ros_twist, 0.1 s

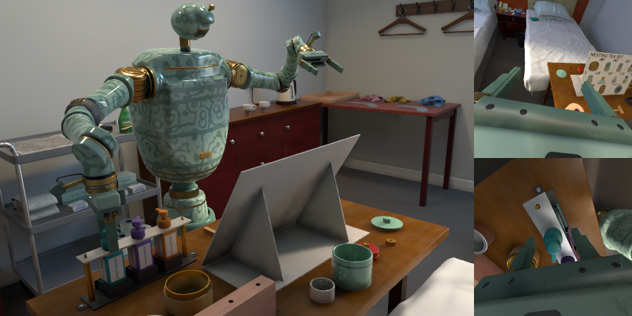R 508 -601 131, -1 2 -100, -97 24 1, 65. L 458 350 430, 88 -26 -40, -28 -96 0, 110. Base. Camera 1298 -984 534, -68 68 -27, 72 70 -4

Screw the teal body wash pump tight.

right_twist: {linear: {x: 0.000, y: 0.000, z: 0.000}, angular: {x: 0.01, y: 0.00, z: 0.35}}
right_gripper: {position: 0.034}
left_twist: {linear: {x: 0.000, y: 0.000, z: 0.000}, angular: {x: 0.00, y: 0.00, z: 0.00}}
left_gripper: {position: 0.110}
cmd_vel: {linear: {x: 0.000, y: 0.000}, angular: {z: 0.00}}
